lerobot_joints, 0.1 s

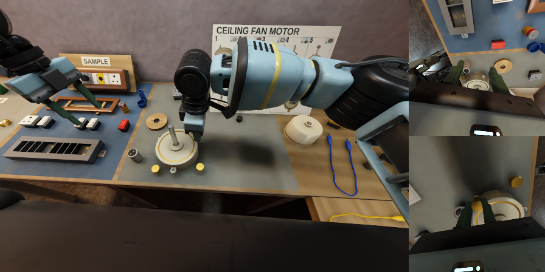R joints 122 7 -91 93 91 -89 -1, 457 41 886, 0 0 -100, -100 5 0, 23. L joints 126 71 -82 108 -70 98 -69, 447 347 976, -8 -23 -97, 95 -32 0, 58. Torso joints 359. Base. Camera 202 4 1249, 57 4 -82, 6 -100 0
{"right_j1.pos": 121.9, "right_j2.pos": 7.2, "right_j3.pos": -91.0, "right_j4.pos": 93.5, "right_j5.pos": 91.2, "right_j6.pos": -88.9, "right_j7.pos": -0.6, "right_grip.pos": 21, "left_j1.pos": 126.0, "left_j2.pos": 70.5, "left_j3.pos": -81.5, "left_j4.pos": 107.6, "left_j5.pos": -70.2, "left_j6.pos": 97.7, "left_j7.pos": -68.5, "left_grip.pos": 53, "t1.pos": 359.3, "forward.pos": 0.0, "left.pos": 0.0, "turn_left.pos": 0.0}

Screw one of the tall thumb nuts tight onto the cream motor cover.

{"right_j1.pos": 122.1, "right_j2.pos": 6.9, "right_j3.pos": -91.3, "right_j4.pos": 93.0, "right_j5.pos": 91.8, "right_j6.pos": -88.7, "right_j7.pos": 27.6, "right_grip.pos": 0, "left_j1.pos": 126.0, "left_j2.pos": 70.6, "left_j3.pos": -81.5, "left_j4.pos": 107.6, "left_j5.pos": -70.2, "left_j6.pos": 97.7, "left_j7.pos": -68.6, "left_grip.pos": 53, "t1.pos": 359.5, "forward.pos": 0.0, "left.pos": 0.2, "turn_left.pos": 0.0}
